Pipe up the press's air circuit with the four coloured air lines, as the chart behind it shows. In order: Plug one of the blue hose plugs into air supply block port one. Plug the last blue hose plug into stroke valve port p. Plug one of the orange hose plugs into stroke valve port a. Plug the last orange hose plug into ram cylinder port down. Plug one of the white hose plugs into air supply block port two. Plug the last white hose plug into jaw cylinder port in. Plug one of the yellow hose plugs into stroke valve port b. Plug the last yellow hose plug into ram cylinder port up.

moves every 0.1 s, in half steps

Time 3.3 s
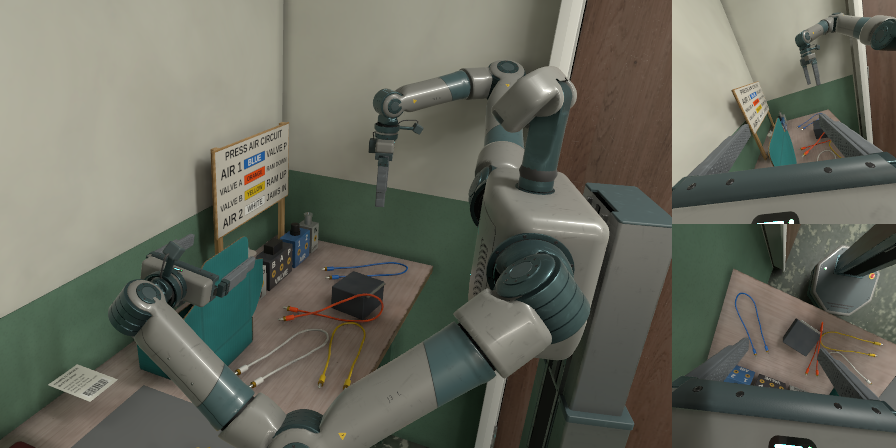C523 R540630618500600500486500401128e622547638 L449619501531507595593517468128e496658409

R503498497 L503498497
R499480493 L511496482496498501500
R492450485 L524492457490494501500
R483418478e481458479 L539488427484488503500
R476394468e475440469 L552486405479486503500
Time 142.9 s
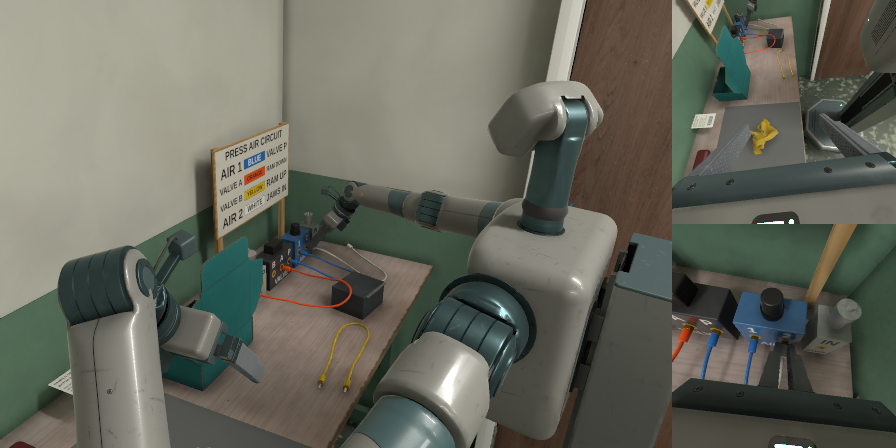C523 R489696671447582521537500593012e575627590 L465614404520576561595500469128e480623312

R494496503503500503500
R506498497501500501500
R507498496
R506498495501500501500
R503498495500500500500
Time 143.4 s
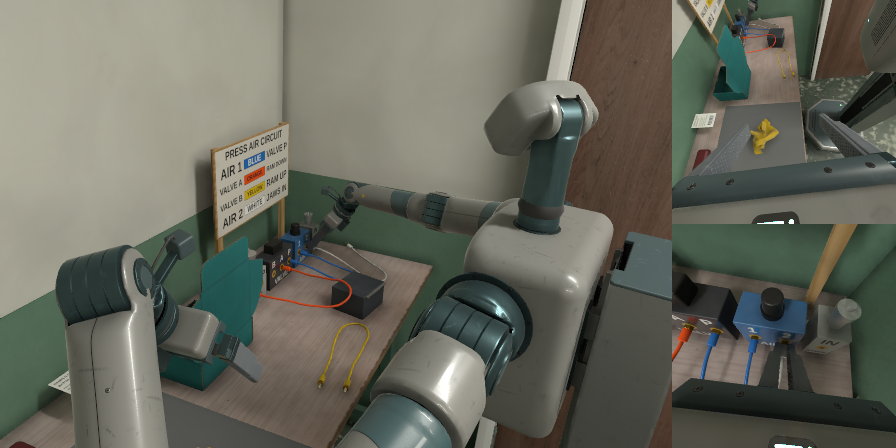C523 R489696671447582522537500593012e580629592 L464615405520577561595500469128e480624312

hold
hold
R503498495500500500516
R504498496
hold
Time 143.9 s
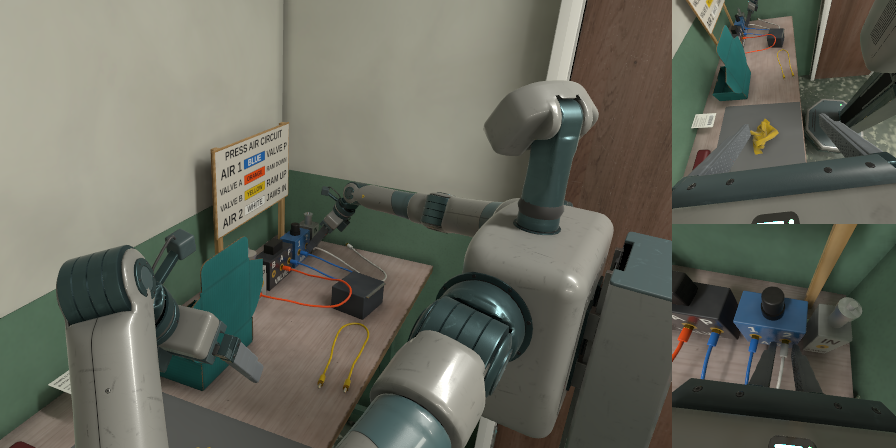C523 R489696671447582522538500593028e581629592 L464615405520577561595500469128e480624312

hold
R503494497
R513476494
R527454492
R543436491501508501503
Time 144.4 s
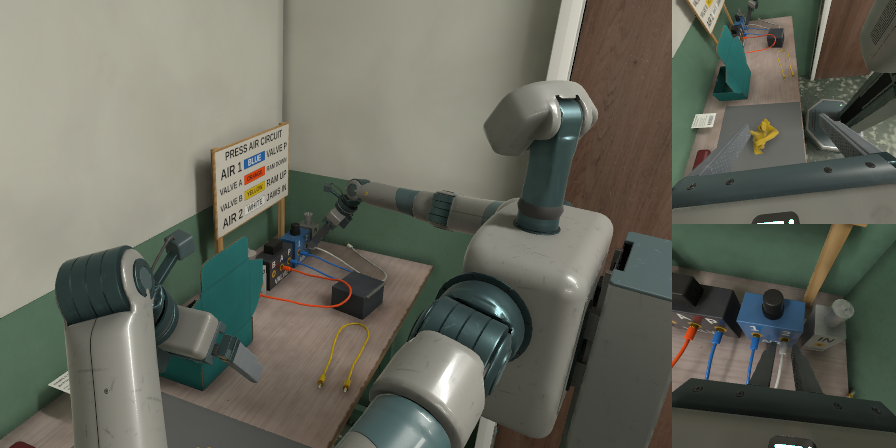C523 R492692670447582522538499592030e585628593 L464615405520576561595500469128e480624312

R551430491500520503500
R555434496501532504500
R558440505501540504500
R562454515503544506500
R567466523503546506500
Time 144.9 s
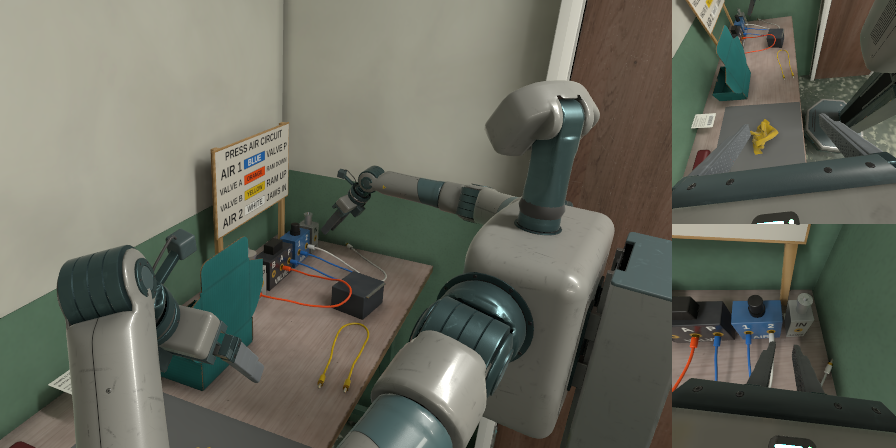C523 R504679672452580537561499579031e605623598 L464615405520577561595500469128e480624312

R573484531503548506500
R575500535504548504500
R575512535504548504500
R575518532505546503500
R576524528504542502500
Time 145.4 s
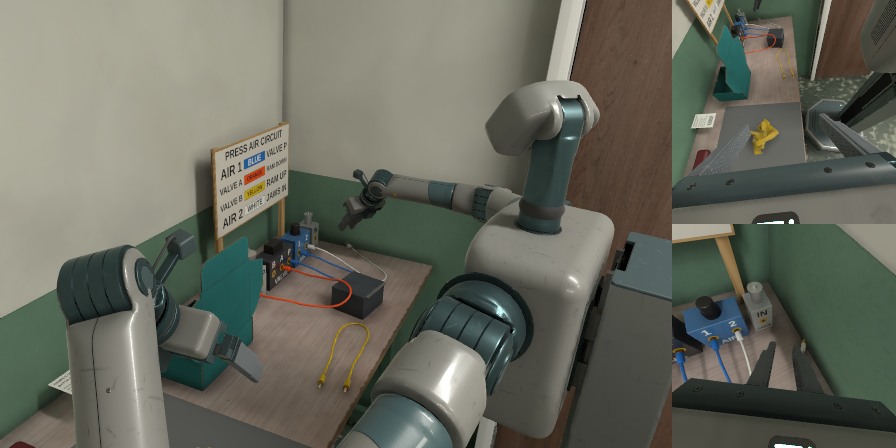C523 R520680679466577554585500553031e615623598 L464615405520577561595500469128e480624312

R575530524504534502500
R568538519501522501500
R557542516
R542540511
R525534504
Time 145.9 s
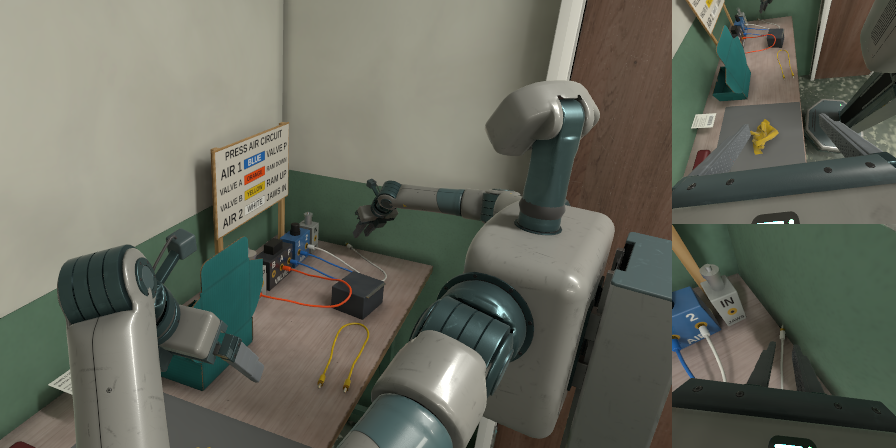C523 R532688683473576559591500542031e621625597 L464614405520577561595500469128e480624312

R513524499
hold
R501502499
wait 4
R500498497
hold
hold
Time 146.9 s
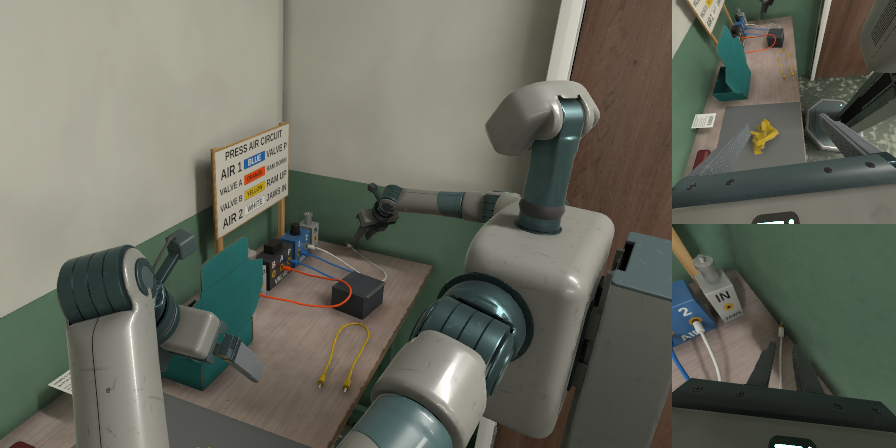C523 R533691683473576558591500542031e622627597 L464615405520577561595500469128e480624312

hold
R497510505500500500487
R491526514
R486542520500498500500
R485550525e452520497
R486550520501498499500
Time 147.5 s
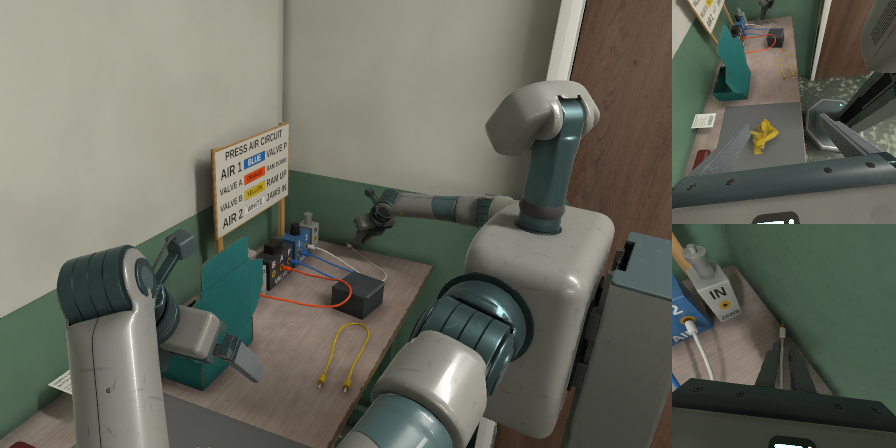C523 R531698686472577558590500543018e616630596 L464615405520577561595500469128e480624312

R489544518
R492536512
R495528507500498500500
R490518498500494500500
R484506491500488500500
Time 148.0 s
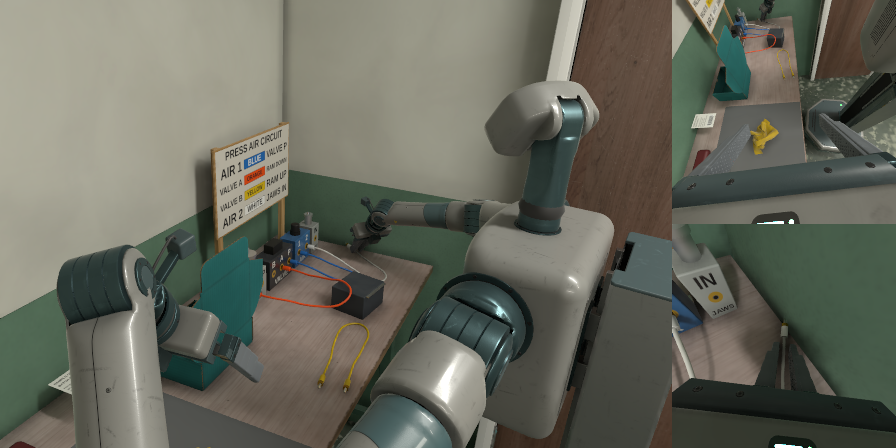C523 R529706689472577558590500544018e610633595 L464615405520577561595500469128e480624312

R471500480501482501500
R467498476500476500500
R463498471500474500500
R463498471500474500500
R469498474500478500500
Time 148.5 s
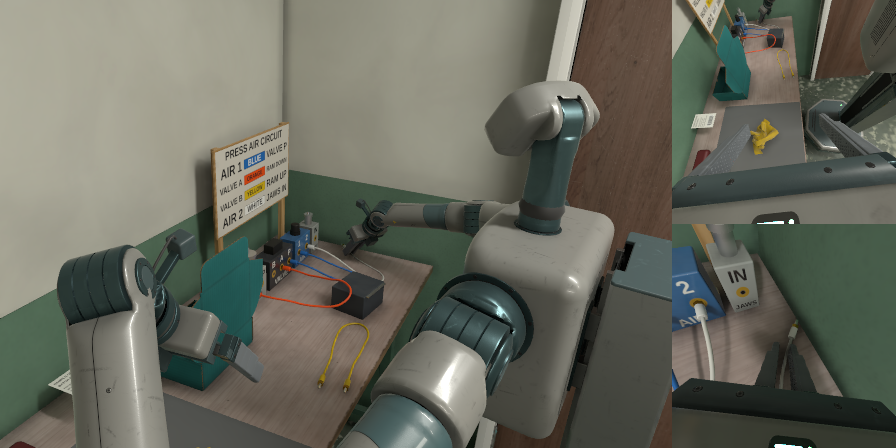C523 R522706684463577552581499558018e610633595 L464615405520577561595500469128e480624312

R477498480500482500500
R486498488
R493498493499494501500
hold
hold
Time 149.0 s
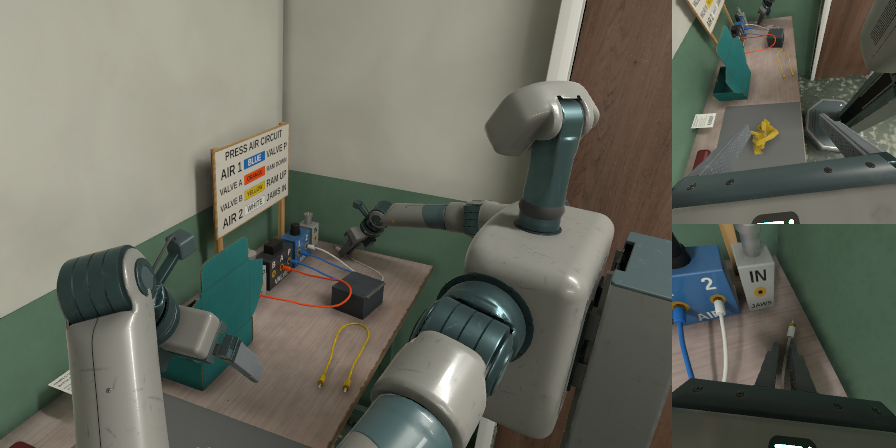C523 R518706682459577549576500565018e609633595 L464615405520577561595500469128e480624312

hold
R500496503500506500522
R498496510501512501500
R493498522501518501500
R492498536500520500500
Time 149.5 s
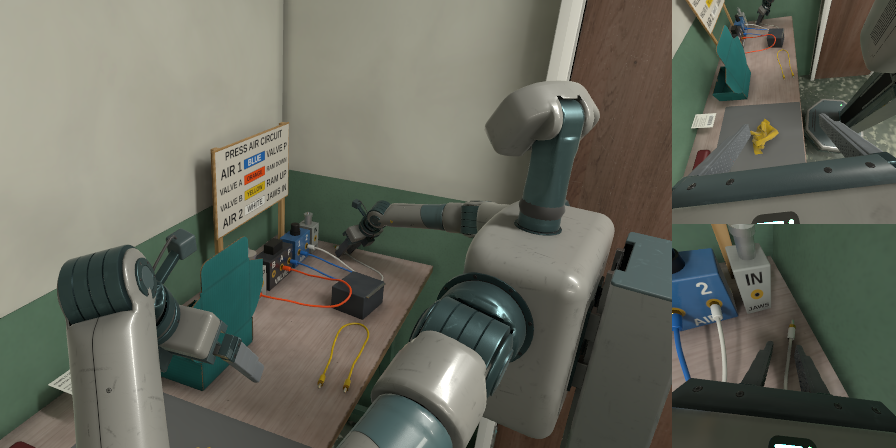C523 R518706683461576551579500561040e607634595 L464615405520577561595500469128e480624312

R489498545500520500500
R488498543501518499500
R491496532
R495496518503506500460
R497496505
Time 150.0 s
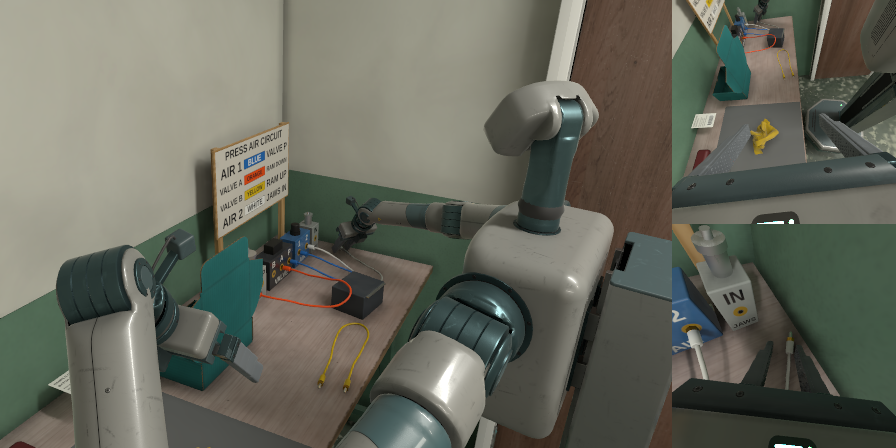C523 R515706691467577555586500552040e594634593 L464615405520577561595500469128e480624312

R496498498
hold
hold
hold
hold
hold
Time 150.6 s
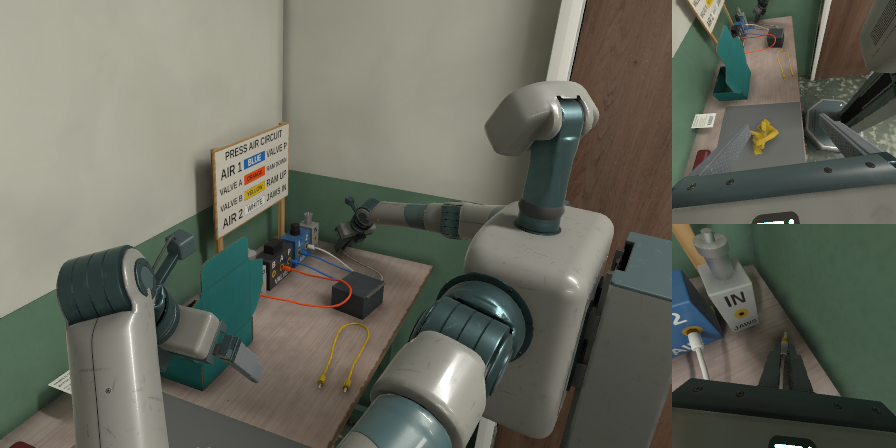C523 R514706691467576556586500551013e593634593 L464615405520577561595500469128e480624312

hold
R502474496500496497500
R503450495503490495500
R503424495506478489500
R506416489511468485500
R508412482514462482500
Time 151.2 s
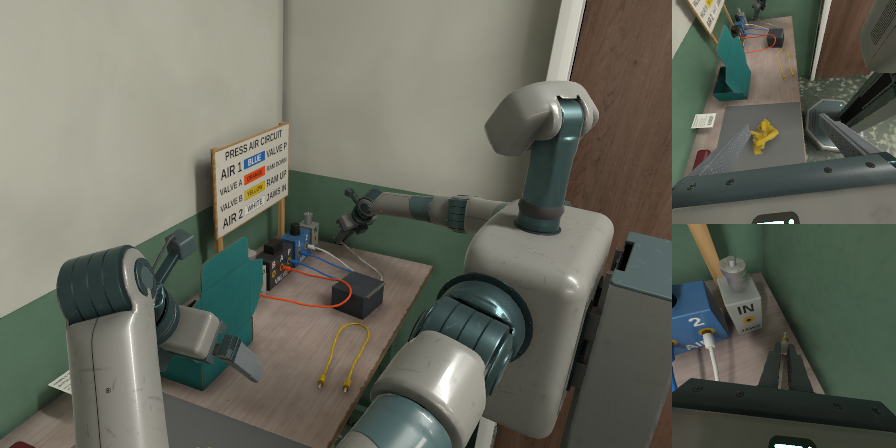C523 R514696691465576555580493560013e599629596 L464615405520577561595500469128e480624312

R510420472515460481500
R509442457517460482500
R503472446517460482500
R487514455518460484500
R467544476519460485500
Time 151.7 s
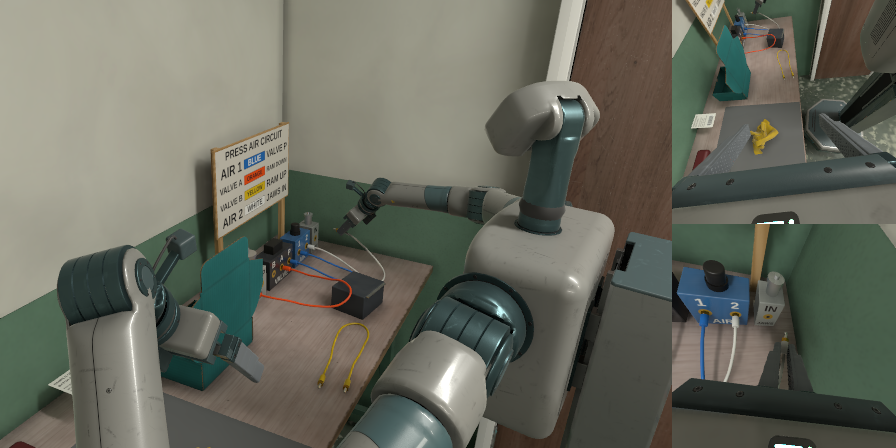C523 R515686682459574554557474578013e612624598 L464614405520577561595500469128e480624312

R455554498519464488500
R450546510516470491500
R455528513512480495500
R465512512
R478502509
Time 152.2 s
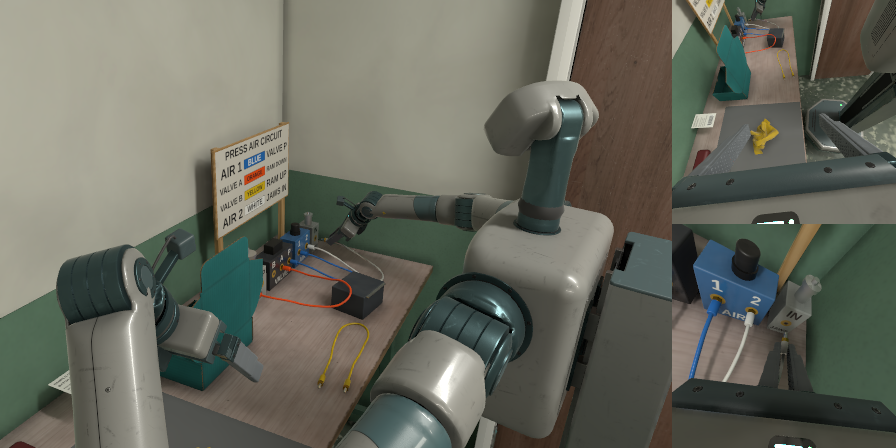C523 R506695683453571552538463585013e602629596 L464615405520577561595500469128e480624312

hold
R496498501
hold
hold
hold
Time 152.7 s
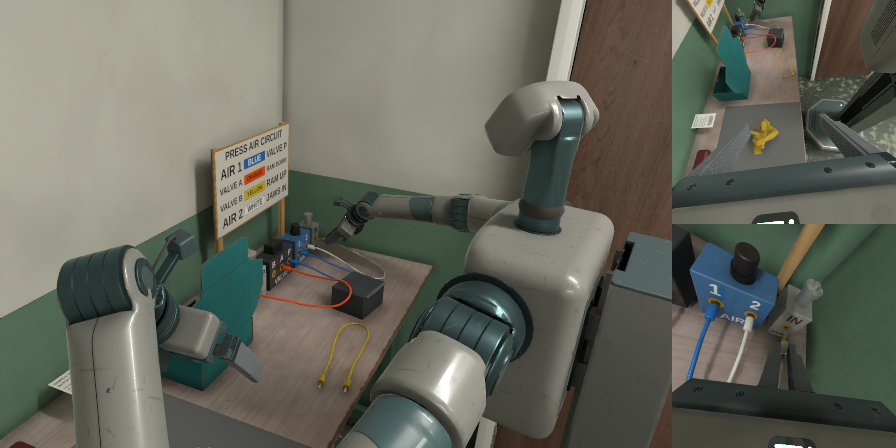C523 R504696684453571553538462585013e600629596 L464615405520577561595500469128e480624312

R496498501
R489498502499498499500
R481498506
R478498509
R475498511
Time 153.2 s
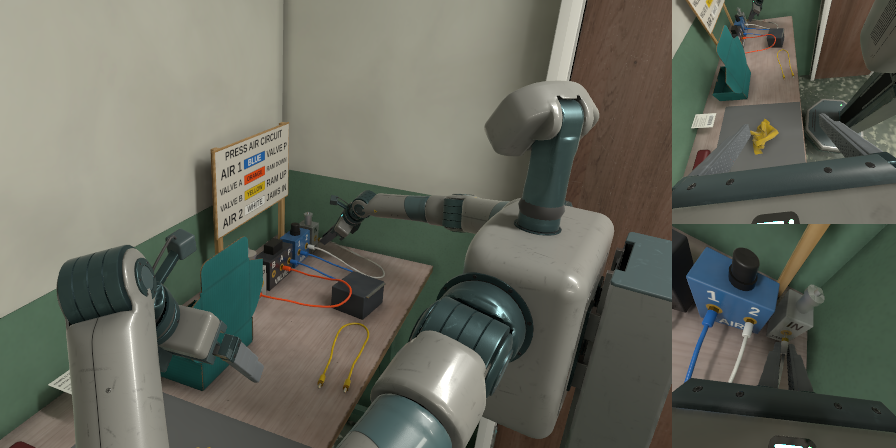C523 R500696686453572552537463585013e595629595 L464615405520577561595500469128e480624312

R474498513
R470496514
R468496512
R470494511
R471494510
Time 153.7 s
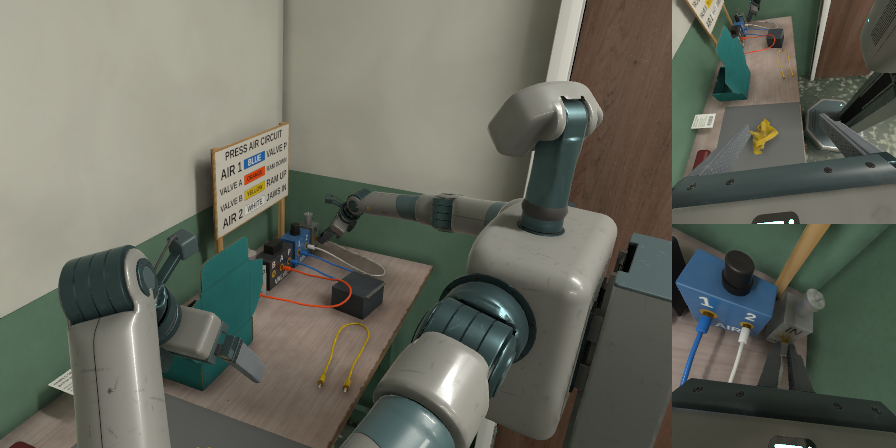C523 R498696687456574551536463586014e586629593 L465614405520577561595500469128e480624312

hold
hold
hold
R493496501503500503500
R506498497500500500500
R509498495
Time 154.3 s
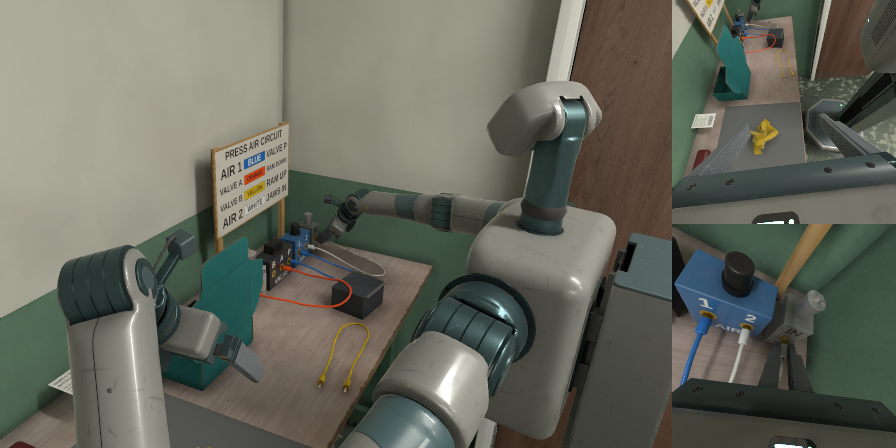C523 R498696687456574551536463585013e586629593 L464615405520577561595500469128e480623312

hold
hold
hold
hold
R494498500
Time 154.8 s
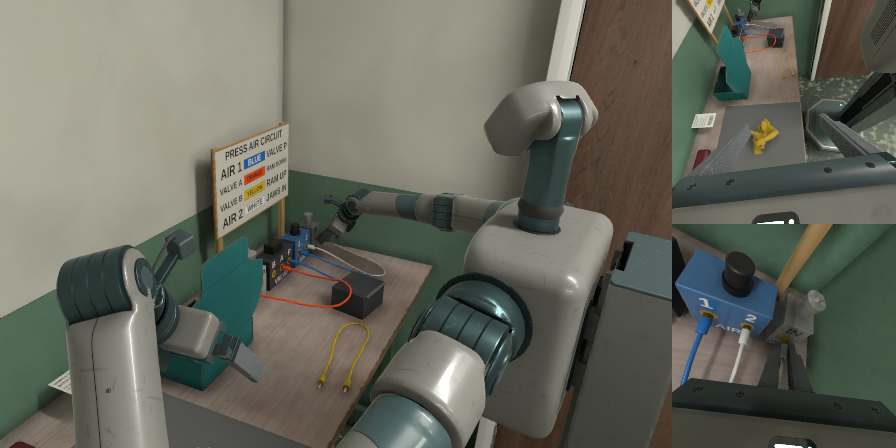C523 R498696687456574551536463585013e587629594 L464615405520577561595500469128e480624312

R484498503
R475498509
R467498514
R467498514
hold
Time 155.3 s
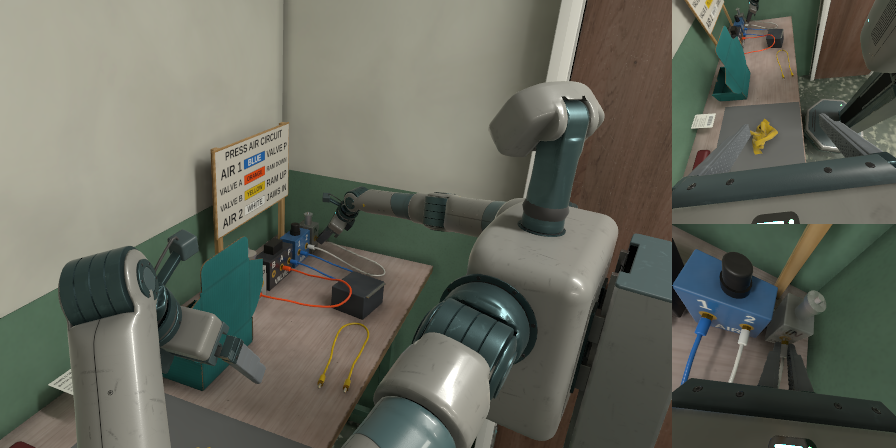C523 R498697687458577549535464586013e579628591 L465614404520576561595500469128e480624312

hold
hold
R474496513507498507500
R472496511
hold
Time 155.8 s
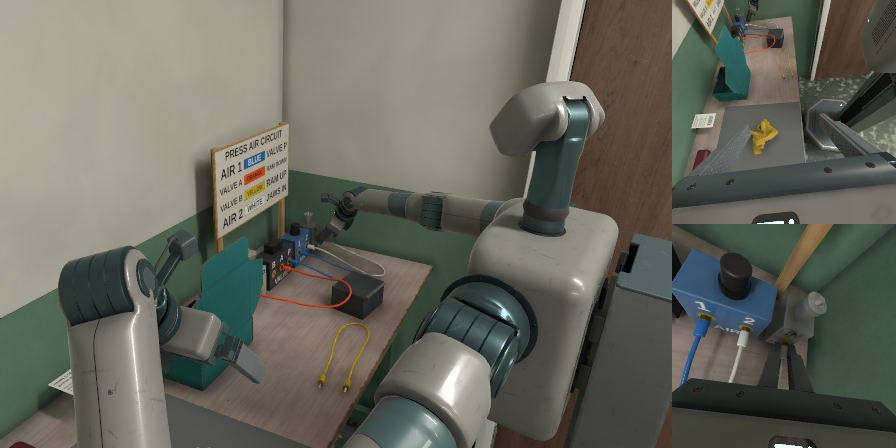C523 R497697688459577549535463586013e577628591 L465614404520576561595500469128e480623312

R475496509
R489496502503498503500
R504498496500500500500
R506498495
R506498495
